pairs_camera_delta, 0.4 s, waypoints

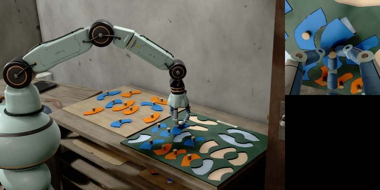R 161 127 1718, 6 93 36, 62 25 -75, 11, tips 0 -14 146, 12 7 146, -11 7 146. Base. Camera 817, -6 -93 -36

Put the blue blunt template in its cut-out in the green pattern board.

position x=+9 y=+16 z=+1 rotation rx=+0.5 ry=+10.0 rz=+3.3 grip=-11 thumb thumb_x=+0 thumb_y=+9 thumb_z=-4 index index_x=-11 index_y=-6 index_z=-6 middle middle_x=+11 middle_y=-7 middle_z=-7 | base forward=+0 left=+0 turn_left=+0.0
